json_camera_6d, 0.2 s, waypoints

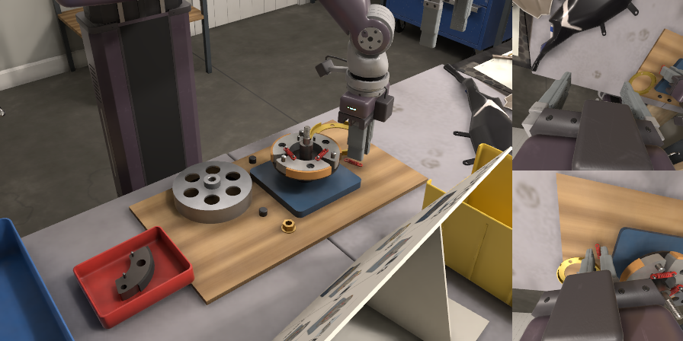R 184 -38 961, 2 80 60, -56 50 -66, 14. L 352 -261 1006, 3 80 60, -73 43 -53, 94. Base. Camera 596, -2 -80 -60
{"right": {"position": [0.184, -0.038, 0.961], "rotation": [0.825, 0.323, -0.463, -0.564, 0.502, -0.656], "gripper": 0.014}, "left": {"position": [0.352, -0.261, 1.006], "rotation": [0.683, 0.422, -0.597, -0.730, 0.426, -0.534], "gripper": 0.094}, "base": [0.000, 0.000, 0.000]}

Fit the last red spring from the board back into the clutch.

{"right": {"position": [0.184, -0.026, 0.969], "rotation": [0.824, 0.324, -0.465, -0.566, 0.502, -0.654], "gripper": 0.014}, "left": {"position": [0.352, -0.262, 1.006], "rotation": [0.674, 0.427, -0.603, -0.738, 0.420, -0.528], "gripper": 0.094}, "base": [0.000, 0.000, 0.000]}
